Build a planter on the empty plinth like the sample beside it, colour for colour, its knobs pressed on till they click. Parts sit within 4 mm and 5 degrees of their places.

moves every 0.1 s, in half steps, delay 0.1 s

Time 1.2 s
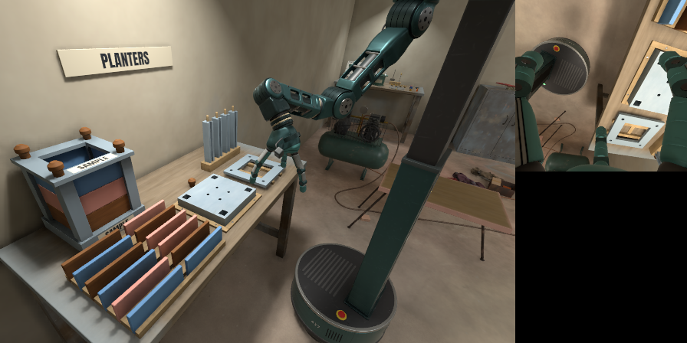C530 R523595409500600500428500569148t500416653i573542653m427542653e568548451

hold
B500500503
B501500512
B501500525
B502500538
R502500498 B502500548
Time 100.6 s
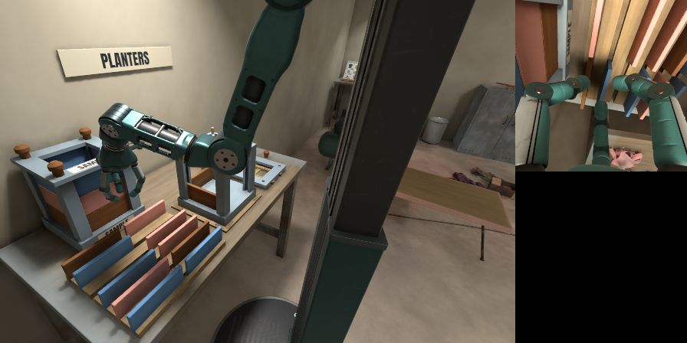C530 R407609394495600494571499429034t500475652i522513652m478513652e488561379

R439566424494472506500
R441564431494474506500
R447560445496478505500
R456554461498484504500
R472546480497490502500
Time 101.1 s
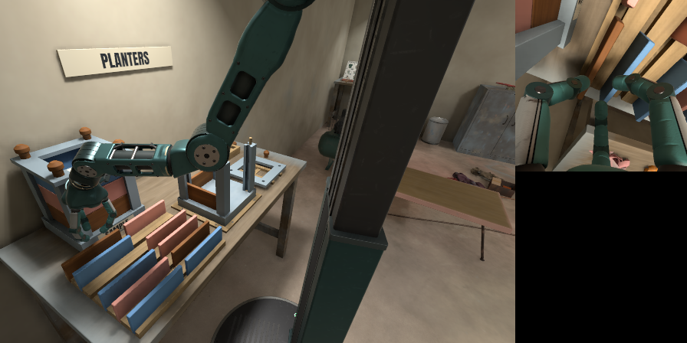C530 R392627375494599489585500448034t500475652i522513652m478513652e477557375

R487536494
R497520499
R498506501501500502500
hold
hold
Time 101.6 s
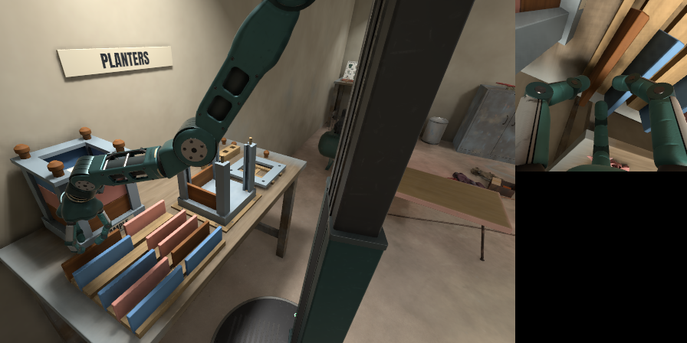C530 R390634373493599488587500451034t500475652i522513652m478513652e471554374

R501516502
R501534502
R499538503
R497532502
R495520503
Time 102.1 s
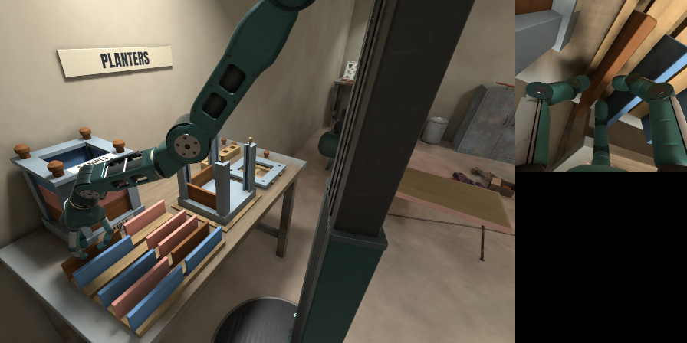C530 R390640374493599488587500451034t500475652i522513652m478513652e468552374

R493510504
hold
hold
hold
Rt500513501i499499501m502499500
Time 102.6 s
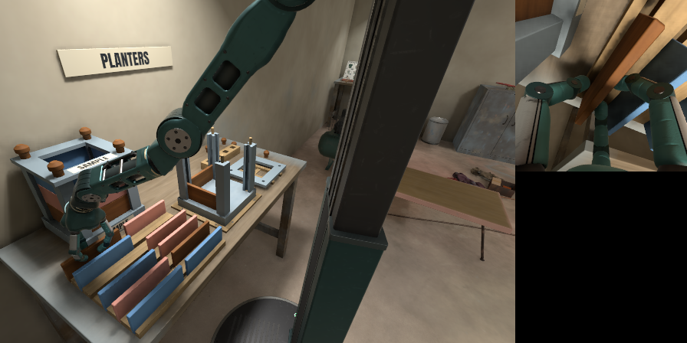C530 R389642374493599488587500451034t500475652i522513652m478513652e463550374

hold
Rt500513500i499499500
hold
Rt500507498i499499499m501499500
Rt500510496i498499499m502499500
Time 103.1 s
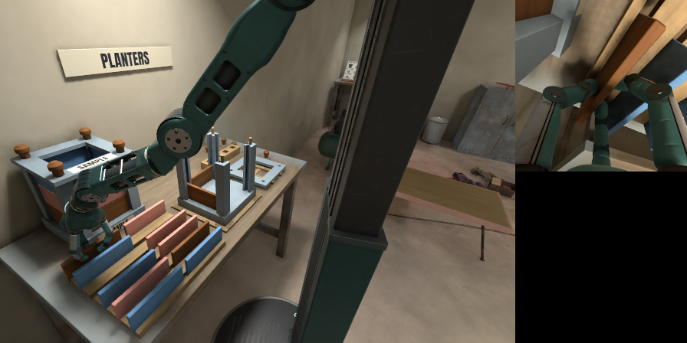C530 R389642374493599488587500451025t500487654i521512653m479512653e464550374

Rt500512495i497498499m503498500
Rt500513493i496498499m504498499
Rt500514492i495497498m505497498
Rt500514491i494496498m506497497
hold
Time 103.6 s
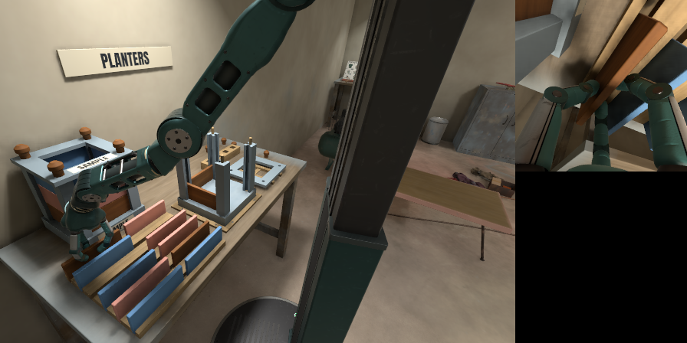C530 R389642374493599488587500451024t500489653i521512653m479512653e464550374

hold
R498480501
R500458500500502500500
R512438500498510501500
R525422504497520499500
